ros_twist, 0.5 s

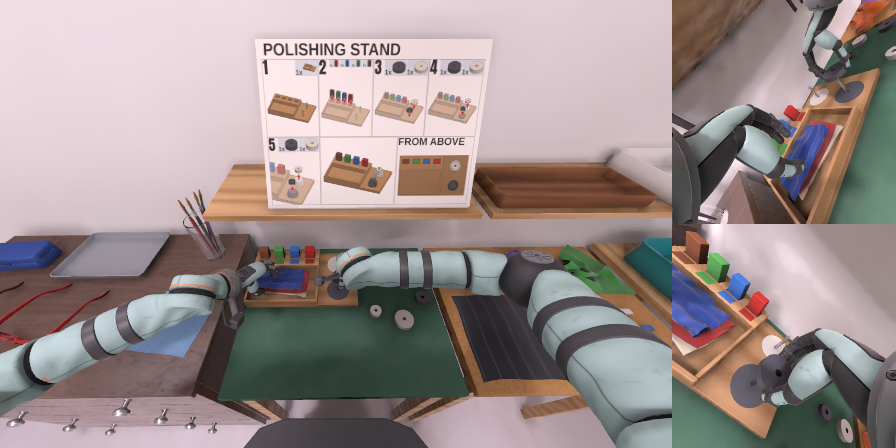R 501 -14 84, -1 10 -99, 100 0 -1, 45, tips 12 8 105, 18 66 105, 3 66 105. L 458 180 118, 22 -13 -97, -84 48 -26, 36, tips 13 -15 105, 18 -63 105, 3 -64 105. Base. Head 0 37. Camera 141 1 641, 72 0 -70, 0 -100 0

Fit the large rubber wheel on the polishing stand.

right_twist: {linear: {x: -0.006, y: 0.012, z: -0.002}, angular: {x: 0.00, y: 0.00, z: 0.00}}
right_gripper: {position: 0.031}
right_thumb: {thumb_x: 0.000, thumb_y: 0.000, thumb_z: 0.000}
right_index: {index_x: 0.000, index_y: 0.000, index_z: 0.000}
right_middle: {middle_x: 0.000, middle_y: 0.000, middle_z: 0.000}
left_twist: {linear: {x: 0.000, y: 0.000, z: 0.000}, angular: {x: 0.00, y: 0.00, z: 0.00}}
left_gripper: {position: 0.036}
left_thumb: {thumb_x: 0.000, thumb_y: 0.000, thumb_z: 0.000}
left_index: {index_x: 0.000, index_y: 0.000, index_z: 0.000}
left_middle: {middle_x: 0.000, middle_y: 0.000, middle_z: 0.000}
cmd_vel: {linear: {x: 0.000, y: 0.000}, angular: {z: 0.000}}
head: {pan: 0.00, tilt: 0.00}
